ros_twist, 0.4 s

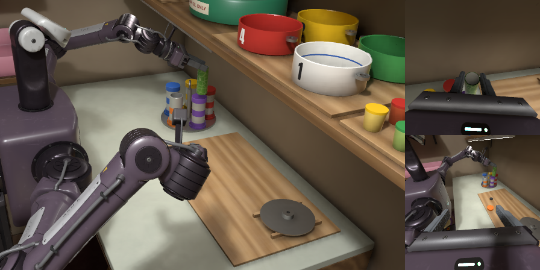R 253 -321 327, 21 91 -36, 98 -22 0, 110. L 629 257 248, 87 -23 -43, -26 -97 0, 35. Base. Camera -54 -1059 827, 41 77 -50, 90 -44 5

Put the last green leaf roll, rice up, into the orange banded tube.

right_twist: {linear: {x: 0.000, y: -0.001, z: 0.000}, angular: {x: 0.00, y: 0.00, z: 0.00}}
right_gripper: {position: 0.110}
left_twist: {linear: {x: -0.141, y: 0.115, z: -0.002}, angular: {x: 0.01, y: -0.01, z: 1.22}}
left_gripper: {position: 0.035}
cmd_vel: {linear: {x: 0.000, y: 0.000}, angular: {z: 0.000}}
